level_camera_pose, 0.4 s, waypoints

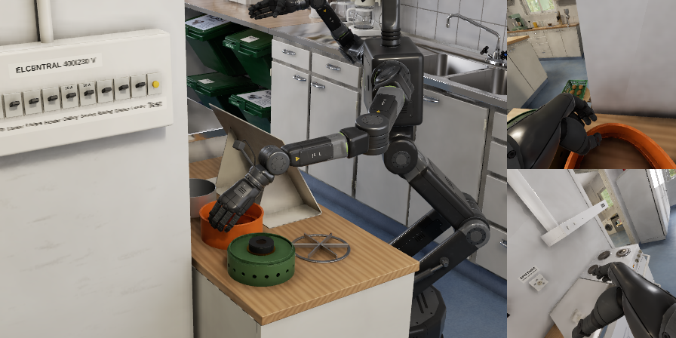R 39 518 2913, -62 33 -71, -77 -5 64, 96, tips 15 -12 123, 21 106 124, 4 106 125, -13 107 122, -28 104 102. L -91 892 1881, -42 87 27, 54 0 84, 22, tips 15 -28 124, 21 -65 125, 4 -66 125, -12 -66 122, -28 -68 109. Base. Camera 1782, 0 37 93, 100 -1 0
R510630978438533429423495564096t500500500i500500500m500500500r500500500l500500500 L477723720458587527554500584022t500500500i500500500m500500500r500500500l500500500 B500500500

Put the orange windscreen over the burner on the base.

L477730720458587527554500584013t500495500i500505500m500505500r500506500l500505500
